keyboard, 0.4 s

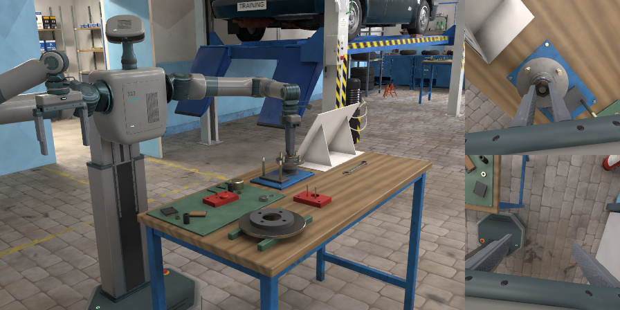R -531 324 1334, 0 100 0, -67 0 -75, 128. L 243 509 1901, 0 100 0, 26 0 -97, 26. Base. Camera 621, -1 27 96, 100 3 0

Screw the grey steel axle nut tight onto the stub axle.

L> r1 i1 e48 x9
